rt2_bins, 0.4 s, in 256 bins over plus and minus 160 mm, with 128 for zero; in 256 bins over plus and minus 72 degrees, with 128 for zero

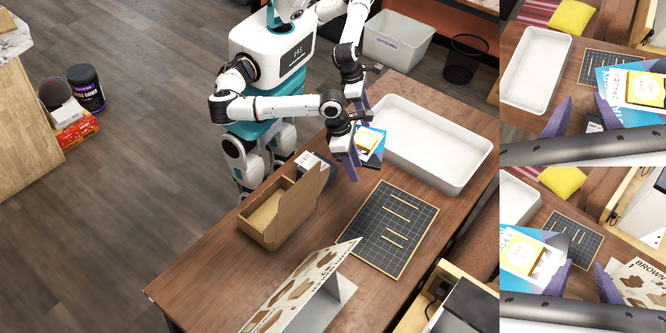R 575 -300 347, 38 14 -91, 37 -93 1, 49. L 486 -76 347, 37 16 -91, 38 -93 -1, 50. Base. Camera 890 -1193 1408, -41 51 -76, 78 63 0

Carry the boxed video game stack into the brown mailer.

0 128 128 128 128 128 128 155 128 128 128 128 128 128 154 124 128 124
